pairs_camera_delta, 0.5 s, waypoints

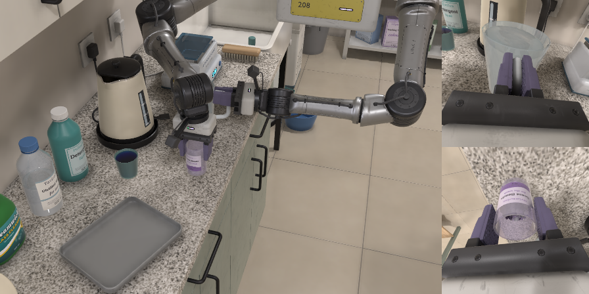R -62 8 1261, 0 79 61, -96 -18 23, 51. L -8 -145 1417, -99 -11 8, 13 -61 78, 12. Base. Camera 879, -1 -79 -61

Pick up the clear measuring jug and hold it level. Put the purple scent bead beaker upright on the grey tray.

R: position x=-39 y=-51 z=+30 rotation rx=+0.3 ry=+0.1 rz=-0.1 grip=-5 | L: position x=+81 y=-22 z=-18 rotation rx=+0.2 ry=-0.5 rz=+1.2 grip=-12 | base forward=+0 left=+0 turn_left=+0.0
